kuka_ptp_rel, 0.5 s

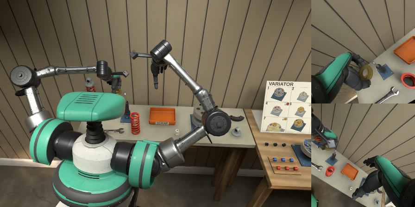R joints 147 52 -74 105 -75 102 -136, 412 -157 1226, 0 0 -100, 97 26 0, 96, tips 15 -12 123, 21 106 124, 4 106 125, -13 107 122, -28 104 102. L joints -28 141 73 116 94 -82 80, 477 79 1065, -1 0 -100, -99 -12 1, 50, tips 15 -13 124, 24 -78 125, 6 -77 125, -11 -42 56, -22 -42 51. Torso joints 160. Base. Camera -401 -356 1812, 73 18 -66, 24 -97 1

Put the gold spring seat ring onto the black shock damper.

R: PTP_REL {A1 -0.15, A2 0.11, A3 -0.07, A4 0.19, A5 -0.04, A6 -0.13, A7 0.03}
L: PTP_REL {A1 -5.89, A2 1.55, A3 2.07, A4 -7.84, A5 0.21, A6 8.86, A7 -19.04}
L: GRIP(34.8)
SET_torso({t1 0.9})
